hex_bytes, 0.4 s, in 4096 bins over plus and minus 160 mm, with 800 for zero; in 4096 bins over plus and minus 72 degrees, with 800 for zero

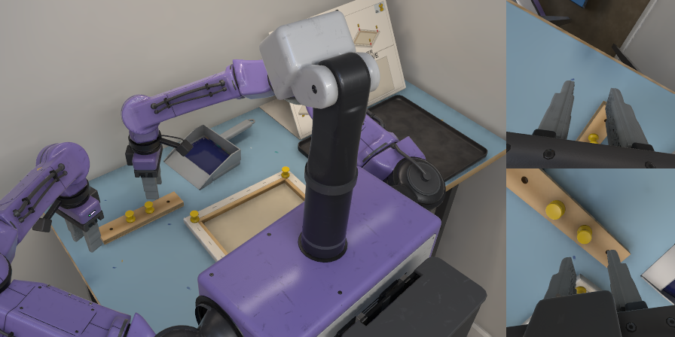R -234 915 939, 0 100 0, 1 0 100, 38. L -349 901 770, 0 100 0, -81 0 59, 38. Base. Camera 1005, 0 68 74, 100 1 0

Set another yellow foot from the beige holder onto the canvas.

8617EB84C7F57FF78297791C89E7E48017F760198F800800800
